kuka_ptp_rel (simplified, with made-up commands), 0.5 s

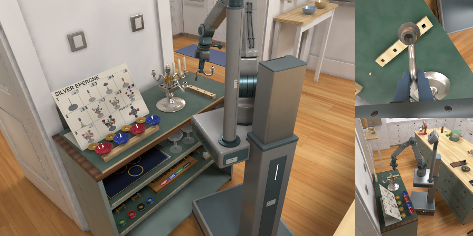R joints 27 19 30 120 -1 41 -78, 481 26 184, 4 15 -99, -98 18 -1, 11. Torso joints 548. Base. Camera -857 609 839, 79 -25 -55, -34 -94 -7

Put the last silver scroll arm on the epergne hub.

PTP_REL {A1 -5.94, A2 -21.16, A3 1.03, A4 10.44, A5 7.14, A6 2.68, A7 45.63}
GRIP(0.2)
